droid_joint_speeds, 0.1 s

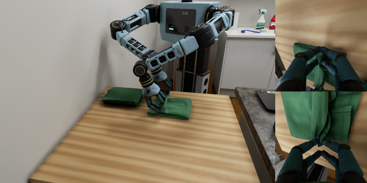R joints 75 18 -109 100 -93 50 -36, 323 64 899, -20 36 -91, 40 -82 -41, 1, tips 19 -11 130, 19 6 128, -19 5 128, -19 -5 128. L joints 81 9 -115 60 -88 87 -11, 489 138 900, -20 36 -91, 39 -82 -41, 0, tips 18 4 131, 19 -6 132, -19 -11 131, -19 6 130. Torso joints 804. Base. Camera 1239 678 1425, -67 -61 -43, -67 75 -2

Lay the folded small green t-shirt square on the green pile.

[-0.08, 0.00, -0.02, -0.09, 0.01, -0.06, -0.11, 1.00, 0.000, 0.000, 0.000, 0.000, 0.000, 0.000, 0.000, 0.000, 0.000, 0.000, 0.000, 0.000, -0.10, -0.14, -0.03, -0.24, -0.01, 0.00, -0.07, 1.00, 0.000, 0.000, 0.000, 0.000, 0.000, 0.000, 0.000, 0.000, 0.000, 0.000, 0.000, 0.000, 0.000, 0.000, 0.000, 0.00]
